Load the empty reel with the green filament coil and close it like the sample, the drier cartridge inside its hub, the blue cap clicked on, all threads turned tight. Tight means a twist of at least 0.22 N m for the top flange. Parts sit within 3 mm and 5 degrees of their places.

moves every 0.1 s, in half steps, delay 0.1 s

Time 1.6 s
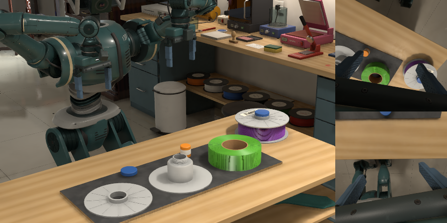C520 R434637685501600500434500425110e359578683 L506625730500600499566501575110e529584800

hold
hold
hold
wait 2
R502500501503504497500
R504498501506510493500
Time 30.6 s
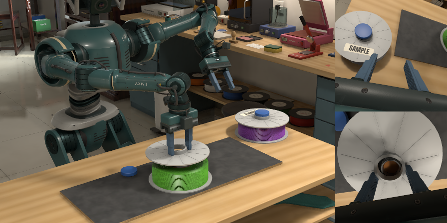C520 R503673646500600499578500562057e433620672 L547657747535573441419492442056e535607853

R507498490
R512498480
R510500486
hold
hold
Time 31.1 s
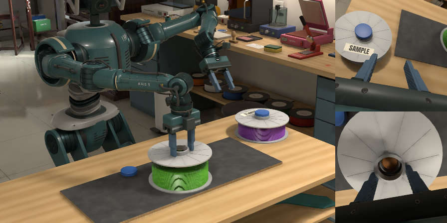C520 R505673643500600500578500562057e437620675 L547657747535573441419492442056e535607853

hold
hold
R498504499
R498510499
R500516500
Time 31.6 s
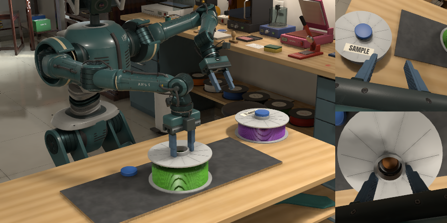C520 R505674643500600499578500562057e437620675 L547657747535573441419492442056e535607853

R500520500
R500520500
R500516500
R500508500
hold
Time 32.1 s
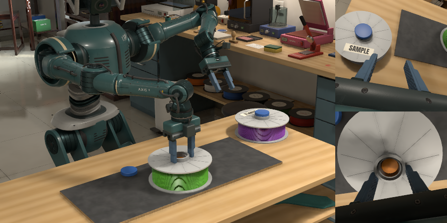C520 R505679643500600499578500562057e437623675 L547657747535573441419492442056e535607853

hold
hold
R500500500500498500511
hold
R500500500500500500500
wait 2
R493500510
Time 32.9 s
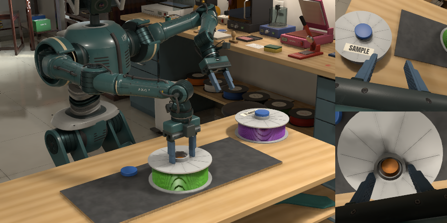C520 R505679643500600499578500563068e437623675 L547657747535573441419492442056e535607853

R484500518
R486500513
Re495494495
R501500502
hold
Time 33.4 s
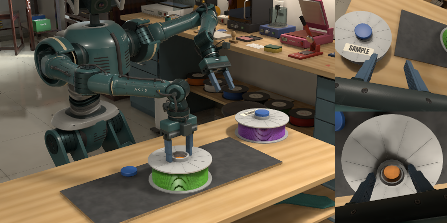C520 R503679645500600499578500563068e432622672 L547656747535573441419492442056e535607853

hold
R498500499500500500460
R500500500500500500460
R501500498500500500460
R501500498500500500460
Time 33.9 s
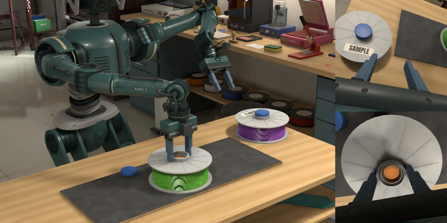C520 R503679646500600499578500563058e432622672 L547657747535573441419492442056e535606853

R501500498500500500490
R501502498500500500490
R501502498500500500490
R501504498
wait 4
R501504498500526500500
R501504498500554500500
R501504498500580500500
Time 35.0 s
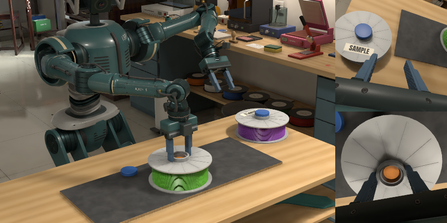C520 R503679646500600499582500557058e432622672 L547657747535573441419492442056e535606853

R501504498500598500500e503496503
R501504498500608500500
R499502498498610499500
R499502498498610499500
R499502498500610500500e499496502
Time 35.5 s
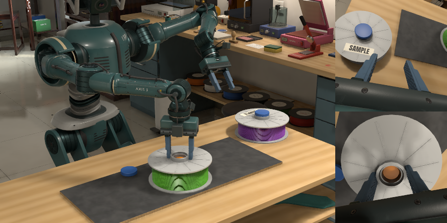C520 R503679646500600500596500471058e433622672 L547657747535573441419492442056e535607853

R498502499500608500500
R496502499498610499500
R496502499498610499500
R498502499498608499500e496494499
R498502499498608499500
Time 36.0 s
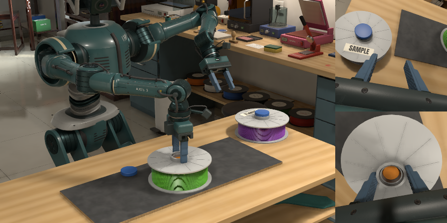C520 R503679646500600501524501403058e433622672 L547657747535573441419492442056e535607853

R498502501498610499500
R498502501498610501500
R499502502498608501500e502496501
R499502502498608501500
R499502502498608501500
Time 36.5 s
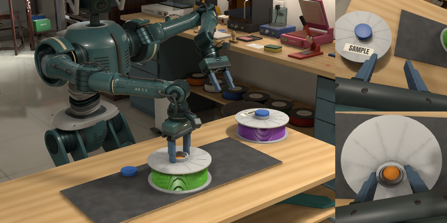C520 R503679645501600501429501429057e433621672 L547657747535573441419492442056e535607853

R499502502498608501500
R501502504498608501500e502494501
R501500504499608502500
R501500502499606502500
R503500503499606502500e505492505
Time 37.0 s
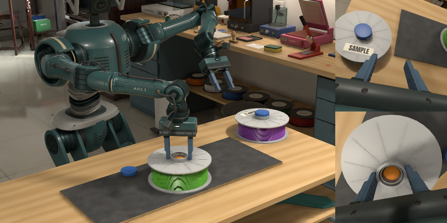C520 R503679645501600500403501525057e432620672 L547657747535573441419492442056e535607853

R501500502499610502500
R501500502500610500500
R504500501500604500500
R504500501500588500500
R502500501500566500511e503494503
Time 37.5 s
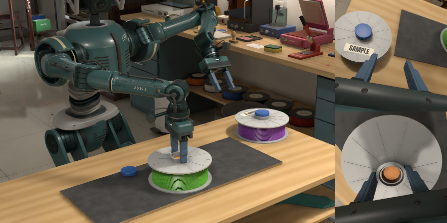C520 R503679646501600500470500595057e432619672 L547657747535573441419492442056e535606853

R502500501500534500500
R502500501500510500500 L500500500
hold
R500500500500496500500
R500500500500474500500
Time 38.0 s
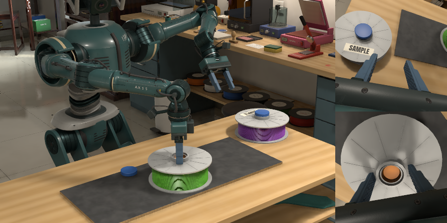C520 R503679646500600500500500600068e433619672 L547657747535573441419492442056e535607853

R500500500500450500500
R500500500500424500500
R500500500500402500500
R500500500502394501500e504502501
R500500500502392501500
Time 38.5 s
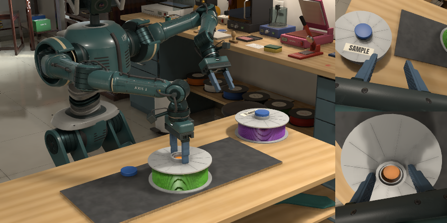C520 R503679646501600500448501585068e432620672 L547657747535573441419492442056e535607853

R500500500500394500500
R500500500500394500500e502498501
R500500500500392500500
R500500500500392500500
R500502500499392502500
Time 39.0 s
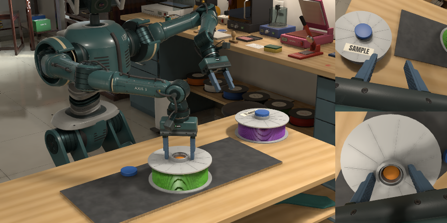C520 R503679646501600500400501501068e432620672 L547657747535573441419492442056e535606853

R500500500499394502500
R500500500502392501500e503496503
R500500500502392501500
R500498500500392500500
R500500500500394500500
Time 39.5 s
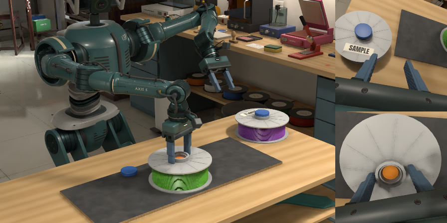C520 R503679646500600501447501415068e433621672 L547657747535573441419492442056e535607853

R500500500500394500500
R500500500500394500500e500496500
R500500500499392502500
R500500500499392502500
R500502500502392501500
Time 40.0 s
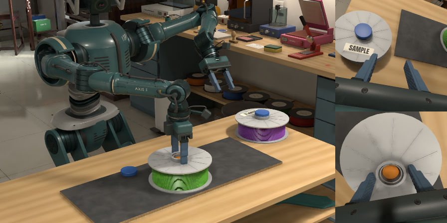C520 R503679646500600500543500410068e433621672 L547657747535573441419492442056e535607853

R500500500502392501500
R500500500500392500500e496496499
R500500500500394500500
R500500500500394500500
R500500500500392500500
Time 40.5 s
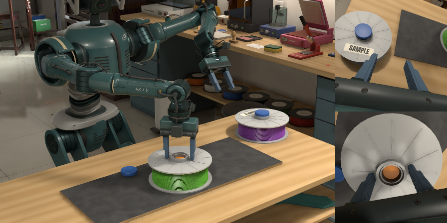C520 R503679646500600500599500489068e433622672 L547657747535573441419492442056e535606853

R500500500502392501500
R501500498502396501500e501496502
R502500501500412500500
R500500500500436500500
R500500500500464500500
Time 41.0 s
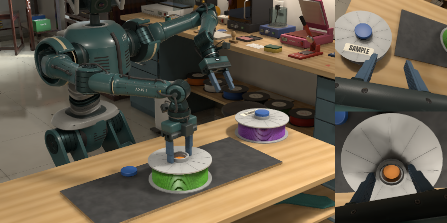C520 R503679646500600499566500575068e433622672 L547657747535573441419492442056e535607853

hold
R500500500
R500500500500502500460
R500500500500502500460
R500500500500500500460
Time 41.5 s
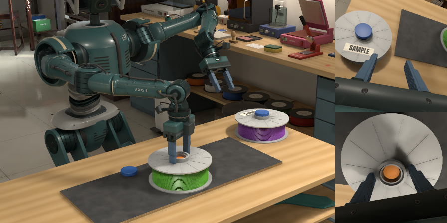C520 R503679646500600499554500584068e433622672 L547657747535573441419492442056e535607853

R500500500500500500460
R500500500500500500490
R500500500500500500490
R500500500500500500490
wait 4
R500500500500524500500
R500500500500552500500
R498500499500578500500
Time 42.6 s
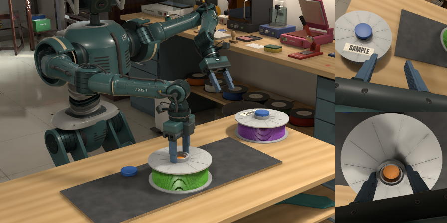C520 R503679646500600500560500580058e433622672 L547657747535573441419492442056e535607853

R498500499500598500500e502496501
R500500500498606499500
R500500500498606499500
R500500500500606500500
R498500499500606500500e504494501
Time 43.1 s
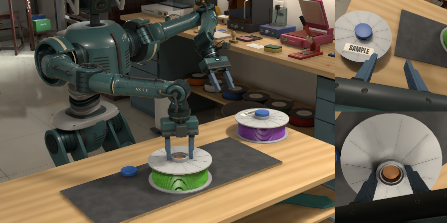C520 R503679646500600500600500504058e433622672 L547657747535573441419492442056e535607853

R498500499500606500500
R500500500498606499500
R500500500498606499500
R500500500498606499500e500498500
R500500500498608499500
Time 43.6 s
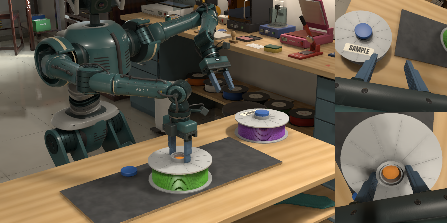C520 R503679646499600500557501418058e433622673 L547657747535573441419492442056e535607853

R500500500498608499500
R500500500498606499500e496492499
R500500500498606499500
R500500500498606501500
R500500500498606501500
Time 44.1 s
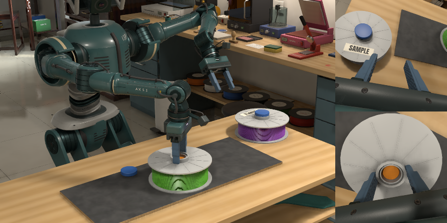C520 R503679646500600502459501409058e433621673 L547657747535573441419492442056e535606853

R500500500498608501500e496492501
R500500500498606501500
R500500500498606501500
R500500500498606501500
R498500499498606501500
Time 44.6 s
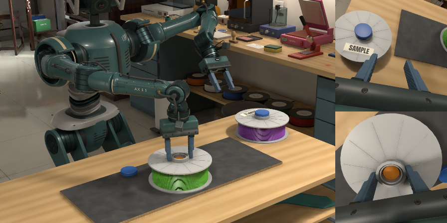C520 R503679646501600501401501486058e432621672 L547657747535573441419492442056e535607853

R498500499499606502500e504494501
R500500500499608502500
R500500500499608502500
R500500500500606500500e504496501
R498500499500602500500
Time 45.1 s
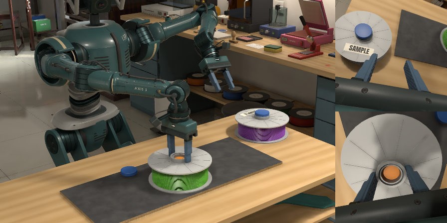C520 R503679646501600500436501577058e432620672 L547657747535573441419492442056e535606853

R498500499500586500500
R498500499500566500510
R500500500500536500500
hold
hold
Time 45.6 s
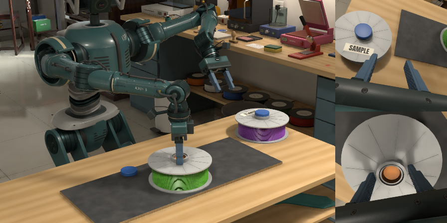C520 R503679645500600500501500600068e433620672 L547657747535573441419492442056e535607853

R500500500500494500500
R500500500500474500500
R500500500500450500500e500496500
R500500500500424500500
R500498500500404500500
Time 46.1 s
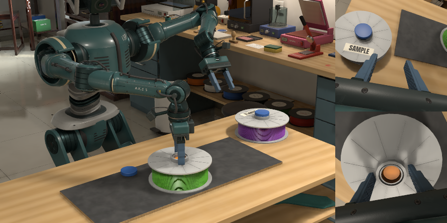C520 R503679646501600500481500598068e433619672 L547657747535573441419492442056e535606853

R500500500502394501500
R500500500502392501500e506500502
R500502500500392500500
R500500500500394500500
R499500502499392502500
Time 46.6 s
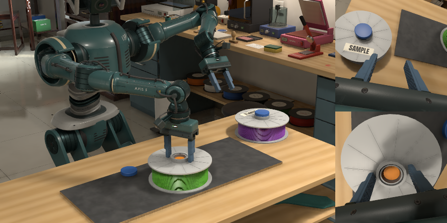C520 R503679646501600500409501540068e433620672 L547657747535573441419492442056e535607853

R500500500499392502500e501502502
R500500500502392501500
R500500500502392501500
R500502500500394500500e502498501
R500500500500394500500
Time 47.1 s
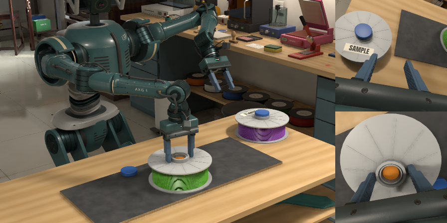C520 R503679646500600501417500444068e433621672 L547657747535573441419492442056e535606853

R500498500500392500500
R500500500502392501500
R498500499499392502500e502498501
R500500500500394500500
R500500500500394500500
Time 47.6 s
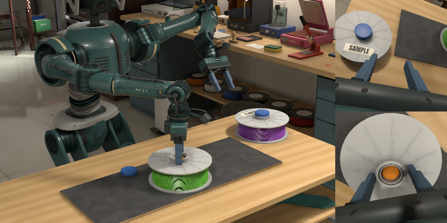C520 R503679646499600500504500400068e433621672 L547657747535573441419492442056e535607853

R500502500502392501500
R500500500502392501500e504498501
R500500500500392500500
R500498500498394499500
R500500500500392500500
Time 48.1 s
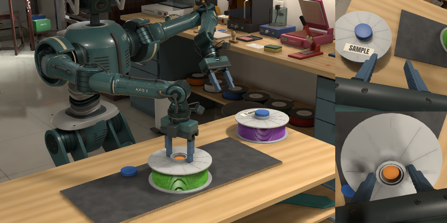C520 R503679646500600500587500451068e433622672 L547657747535573441419492442056e535607853

R500500500502392501500e502498501
R500502500500392500500
R500500500500392500500
R500500500500396500500
R501500498500414500500
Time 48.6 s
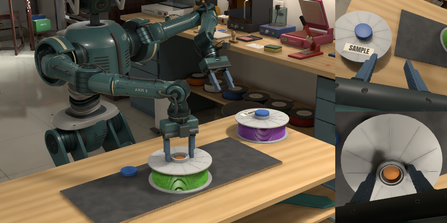C520 R503679646500600500588500548068e432622672 L547657747535573441419492442056e535606853

R500500500500436500500
R500500500500464500500e500494500
hold
hold
R500500500500502500460
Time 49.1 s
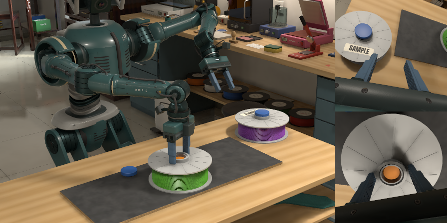C520 R503679646501600499554500584068e432622672 L547657747535573441419492442056e535606853

R500500500500500500460
R500500500500500500460
R500500500500500500460
R500500500500500500490
R500500500500500500490
R500500500500500500490
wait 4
R500500500500526500500
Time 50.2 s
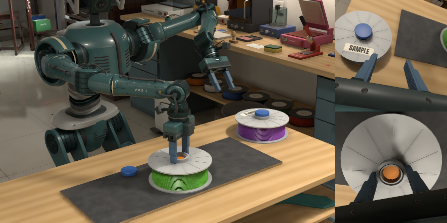C520 R503679646501600499554500584058e432622672 L547657747535573441419492442056e535606853

R500500500500554500500
R500500500500578500500
R500500500500596500500
R500500500500604500500e503492503
R500500500500606500500
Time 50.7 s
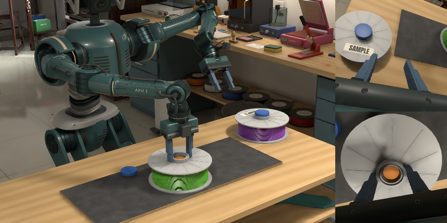C520 R503679646500600500590500543058e433623672 L547657747535573441419492442056e535606853

R500500500498606499500
R498500499498606499500
R498500499500606500500
R500500500500606500500e503496503
R500500500498606499500
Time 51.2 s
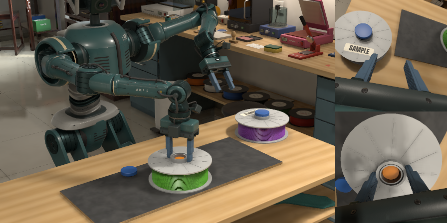C520 R503679646499600500584501446058e433622672 L547657747535573441419492442056e535607853

R498500499498606499500
R498500499498606499500
R498500499498606499500e496492499
R500500500498606499500
R500500500498606499500
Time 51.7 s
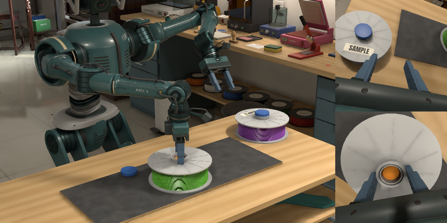C520 R503680646500600501499501400058e433621673 L547657747535573441419492442056e535607853

R500500500498606501500
R498500499498606501500
R500500500498608501500e498492501
R500500500498606501500
R500500500498604501500
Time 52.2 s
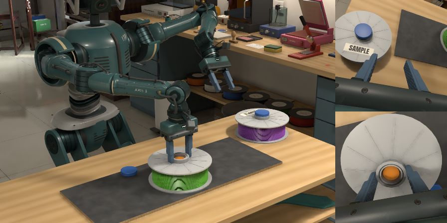C520 R503680646501600501414501449058e433621672 L547657747535573441419492442056e535607853

R500500500499606502500
R500500500499608502500e503494503
R500500500500606500500
R500500500500606500500
R500500500500608500500
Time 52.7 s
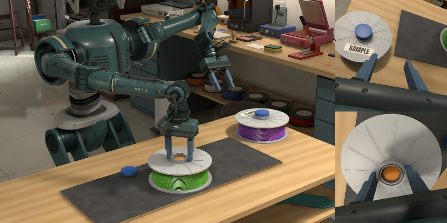C520 R503680646501600500410501545058e432620672 L547656747535573441419492442056e535606853

R500500500500608500500e501494502
R500500500500604500500
R500500500500586500500
R500500500500564500511
R500500500500536500500
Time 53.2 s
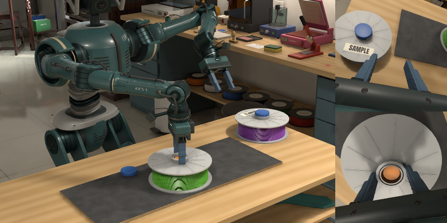C520 R503680646500600500485500599058e433620672 L547657747535573441419492442056e535607853

hold
hold
R500500500500494500500
R500500500500476500500
R500500500500452500500
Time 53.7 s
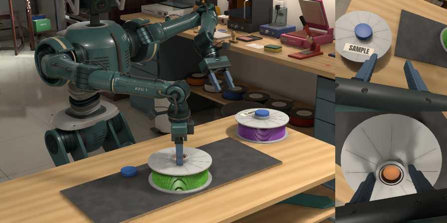C520 R503680646500600500499500600069e433620672 L547657747535573441419492442056e535607853

R500500500500428500500e500496500
R500500500500410500500
R500500500500402500500
R500500500500398500500
R500500500502400501500
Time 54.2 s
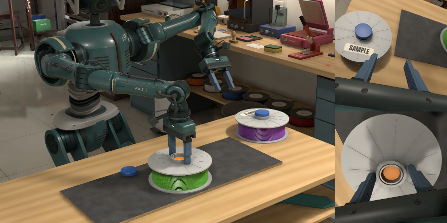C520 R503680646501600500435501576069e433620672 L547657747535573441419492442056e535606853

R498500499501400502500e505500504
R500500500500398500500
R502500501500398500500
R500502500500400500500
R500500500502400501500e501498502
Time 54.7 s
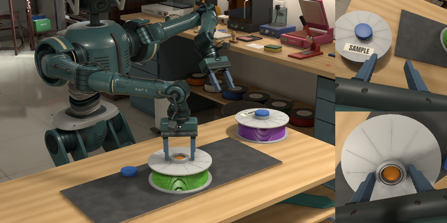C520 R503680646500600500400500491069e433621672 L547657747535573441419492442056e535607853

R498500499500400500500
R500498500500402500500
R500500500500418500500
R500500500499438502500
R500500500499466502500
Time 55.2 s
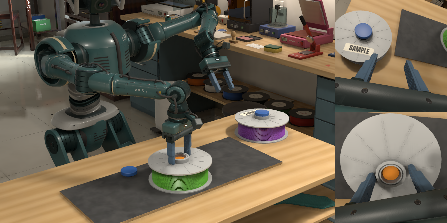C520 R503680646500600500445501417069e433622672 L547657747535573441419492442056e535607853

hold
hold
R500508500
R500514500500500500460
R500512500500500500460
